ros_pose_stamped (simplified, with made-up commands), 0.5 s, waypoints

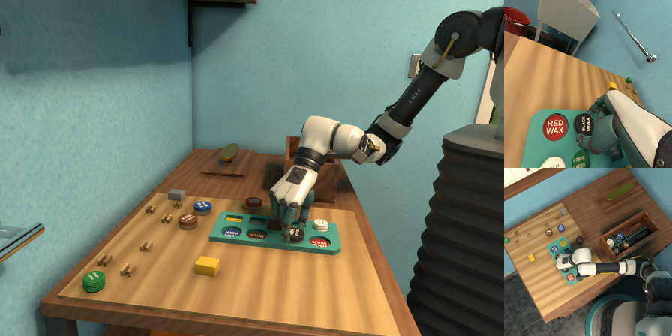R 415 -320 35, 0 0 -100, 99 11 0, 24, tips 16 19 124, 14 72 125, 7 45 62, -10 43 56, -22 42 51. Base. Camera 952 58 395, -69 -65 -32, -70 71 5
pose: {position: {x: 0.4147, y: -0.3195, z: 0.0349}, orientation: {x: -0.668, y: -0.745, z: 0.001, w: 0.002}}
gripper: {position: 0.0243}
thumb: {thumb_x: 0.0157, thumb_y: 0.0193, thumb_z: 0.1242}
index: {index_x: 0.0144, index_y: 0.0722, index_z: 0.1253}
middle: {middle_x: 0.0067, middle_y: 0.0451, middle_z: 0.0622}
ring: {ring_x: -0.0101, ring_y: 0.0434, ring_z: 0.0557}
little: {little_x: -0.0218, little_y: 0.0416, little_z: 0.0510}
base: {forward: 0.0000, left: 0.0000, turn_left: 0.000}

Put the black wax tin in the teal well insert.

pose: {position: {x: 0.4148, y: -0.3196, z: 0.0347}, orientation: {x: -0.668, y: -0.744, z: 0.002, w: 0.002}}
gripper: {position: 0.0322}
thumb: {thumb_x: 0.0155, thumb_y: 0.0142, thumb_z: 0.1242}
index: {index_x: 0.0144, index_y: 0.0774, index_z: 0.1253}
middle: {middle_x: 0.0067, middle_y: 0.0451, middle_z: 0.0621}
ring: {ring_x: -0.0102, ring_y: 0.0437, ring_z: 0.0554}
little: {little_x: -0.0213, little_y: 0.0411, little_z: 0.0518}
base: {forward: 0.0000, left: 0.0002, turn_left: 0.001}
